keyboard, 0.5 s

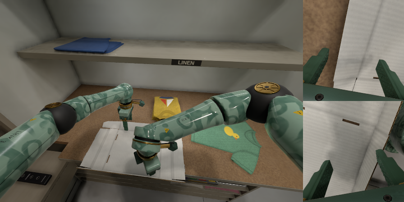R -14 494 203, -1 99 11, 37 11 -92, 71. L -137 545 444, -1 99 -14, -11 -14 -98, 78. Base. Head 6 40. Camera 583, 0 65 76, 100 0 0

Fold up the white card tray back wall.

R> a1 r2 w25 k5 q15 l2 z12 L> f5 s3 z3
